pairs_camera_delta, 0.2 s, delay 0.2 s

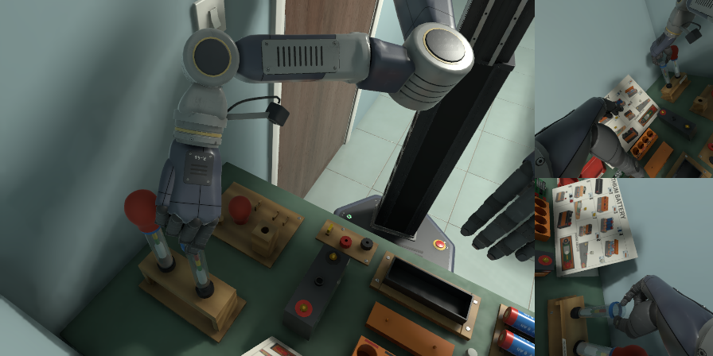R -109 80 516, -34 67 66, 17 73 -66, 11, tips 16 30 125, 15 66 125, 7 45 63, -10 43 56, -22 42 51. L 270 35 423, -17 62 77, 79 -38 48, 96, tips 15 12 123, 21 -106 124, 4 -106 125, -13 -107 122, -28 -104 102. Base. Camera 1524, 1 -65 -76

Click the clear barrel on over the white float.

R: position x=+1 y=+2 z=+2 rotation rx=+0.0 ry=-0.1 rz=+0.0 grip=-11 thumb thumb_x=+1 thumb_y=+14 thumb_z=-4 index index_x=+2 index_y=-14 index_z=-4 middle middle_x=+0 middle_y=+0 middle_z=+0 ring ring_x=+0 ring_y=+0 ring_z=-1 little little_x=+0 little_y=+0 little_z=+0 | base forward=+0 left=+0 turn_left=+0.0
